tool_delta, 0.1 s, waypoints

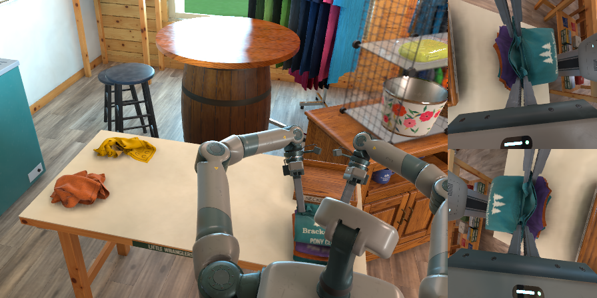R 426 961 1066, -33 80 -51, 13 57 81, 7. L 294 961 1087, 15 79 -59, -13 -58 -81, 7. Base. Camera 1045, 1 55 83, 100 -2 0

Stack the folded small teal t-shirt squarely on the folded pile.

R500505495494500499499 L502495497508500502498 B500500500
